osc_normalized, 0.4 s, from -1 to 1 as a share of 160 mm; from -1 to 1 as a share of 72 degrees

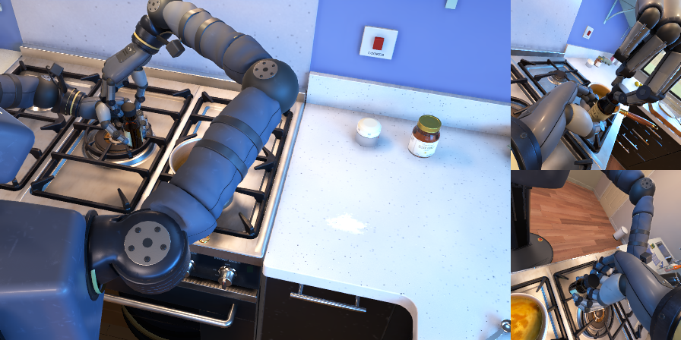R 524 -149 244, 0 0 -100, -35 94 0, 22, tips 14 29 124, 24 67 125, 7 64 125, -10 42 56, -22 41 51. L 524 -152 166, -75 -55 -36, -59 81 -1, 30, tips 15 -22 124, 23 -67 125, 6 -68 126, -10 -43 56, -22 -42 51. Camera -414 -303 952, 71 -10 -69, -9 -99 4

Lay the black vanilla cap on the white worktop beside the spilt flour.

[-0.041, -0.179, 0.081, -0.001, 0.002, -0.121, 0.86, 0.000, 0.000, 0.000, 0.000, 0.000, 0.000, 0.000, 0.000, 0.000, 0.000, 0.000, 0.000, 0.000, 0.000, 0.000, 0.003, 0.000, 0.001, 0.000, 0.000, 0.000, 0.69, 0.000, 0.000, 0.000, 0.000, 0.000, 0.000, 0.000, 0.000, 0.000, 0.000, 0.000, 0.000, 0.000, 0.000, 0.000]
